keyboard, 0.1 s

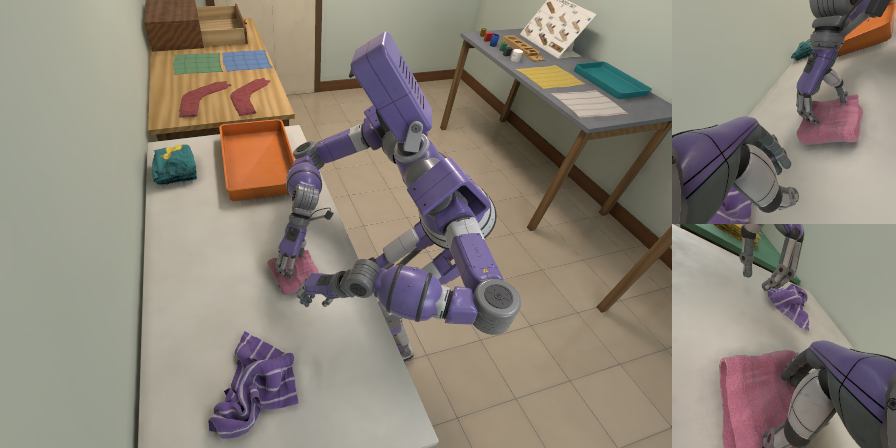R -79 1000 801, 0 100 0, -40 0 -92, 68, tips 15 5 124, 21 88 125, 4 88 125, -13 89 122. L -1 932 627, -7 100 4, 92 8 -39, 25, tips 14 -27 125, 21 -67 125, 4 -67 125, -13 -68 122. Base. Camera 1034, 4 71 70, 100 -5 0

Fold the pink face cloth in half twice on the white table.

R> f1 x1
